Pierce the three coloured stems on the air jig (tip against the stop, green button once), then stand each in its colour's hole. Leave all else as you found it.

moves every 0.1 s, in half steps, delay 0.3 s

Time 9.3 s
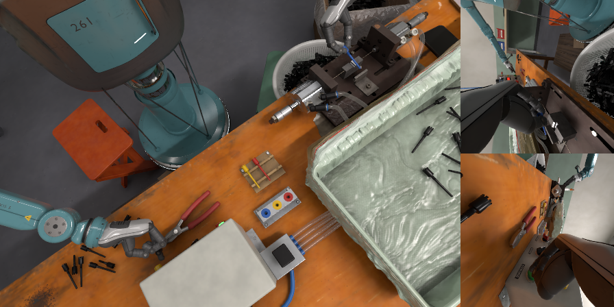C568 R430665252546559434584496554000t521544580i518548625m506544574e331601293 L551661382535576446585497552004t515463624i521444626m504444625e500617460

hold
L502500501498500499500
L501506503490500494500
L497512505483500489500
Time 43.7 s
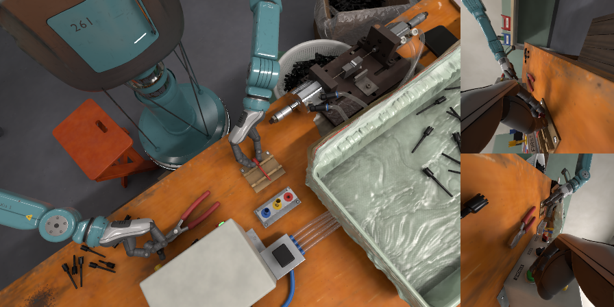C568 R431665252546559434584496554000t521544580i517548625m506544574e332601293 L486676313529576442583511555008t515467625i521443626m504443626e499632422

hold
Lm501506497
L500504500
hold
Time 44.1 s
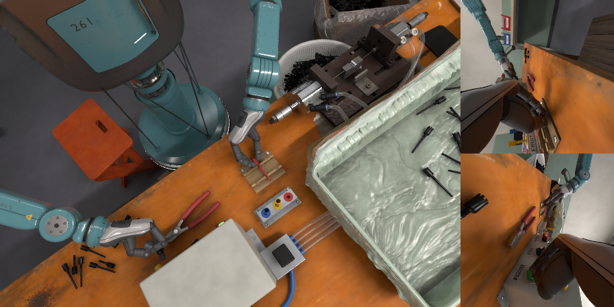C568 R431665252546559434584496554000t521544580i517548625m506544574e332601293 L487676313529576442583511555006t515464625i521443626m504444626e499632423

L502500501
L502480504
L508456510503498499500e509494513
L525436535508494503500t501489497i499508497m500504499
L544432561515490507500
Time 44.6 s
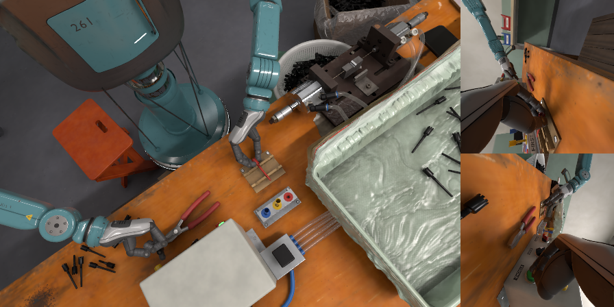C568 R431665252546559434584496554000t521544580i517548625m506544574e332601293 L487676313529576442583511555005t515464625i522443626m505444626e499632423

L558430577520486517500t501488496m500504498
L564430581522484526500t502486495i499509496
L568432586520488529500t502485495i499510496m500505498
L572438588512496529500t502484495i499511496m500505498e535424572
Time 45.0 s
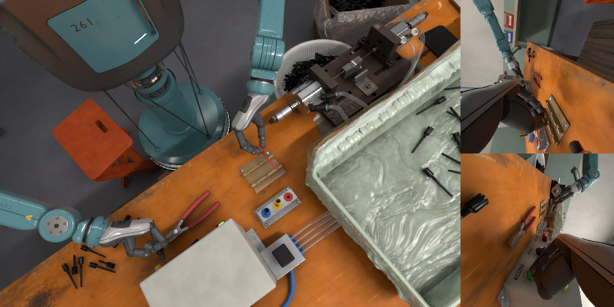C568 R431665252546559434584496554000t521544580i517548625m506544574e332601293 L493663322529581449580509560006t515464625i522443626m505444626e506625432

L575448590499510523500e518430576
L581460592487520513500e505442574
L589476592481526497500e491462566
L593492592477528483500
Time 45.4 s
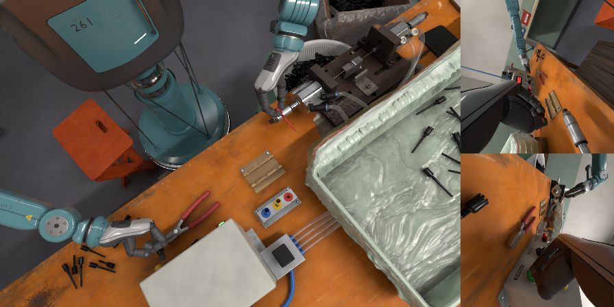C568 R431665252546559434584496554000t521544580i517548625m506544574e332601293 L507650341514591460573517566005t515464625i522443626m504444626e514609447

L595502593482522472500
L595512593488514466500
L592526590495504463500
L588542582500496467500
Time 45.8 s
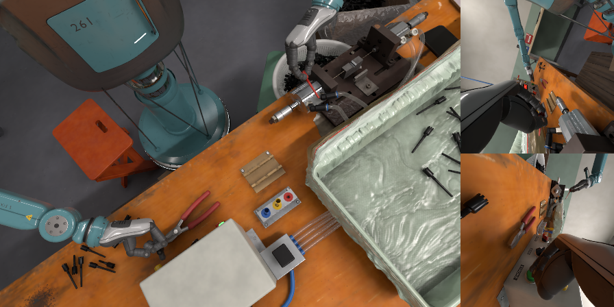C568 R431665252546559434584496554000t521544580i517548625m506544574e332601293 L525645360510584446585521548005t515464625i522443626m504444626e511604459

L570560566503490476500e482512517
L552570545502488485500e486516508
L532564528501488491500
L521546516502492494500t502487495i498510496
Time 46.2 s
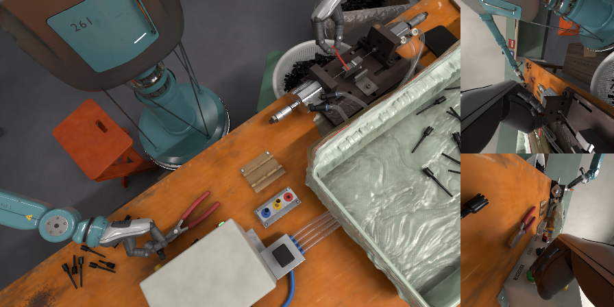C568 R431665252546559434584496554000t521544580i517548625m506544574e332601293 L545651378527577443589502546005t515464625i522443626m504444626e506605464

L509526508t502488496i498509497m500504498
L503510502500498500500t502489496i499508497
hold
hold
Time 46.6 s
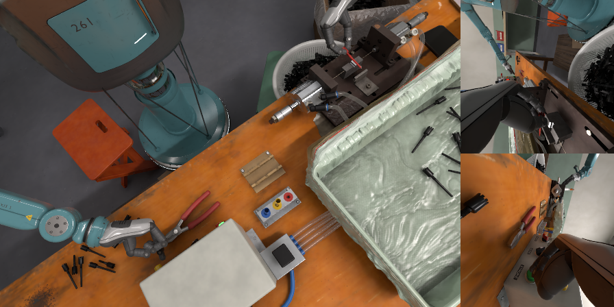C568 R431665252546559434584496554000t521544580i517548625m506544574e332601293 L551662383536576446586497551005t515464625i521443626m504444626e504609464

L500512500496500495500
L500524500491500492500
L500526500
L501520498
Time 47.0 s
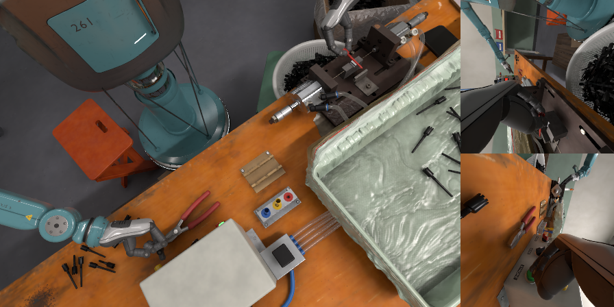C568 R431665252546559434584496554000t521544580i517548625m506544574e332601293 L551663383536576446585497552005t516464625i522443626m504445625e504610464

L502512497
L503506495
hold
L502502497t501491497i499506498m500502499
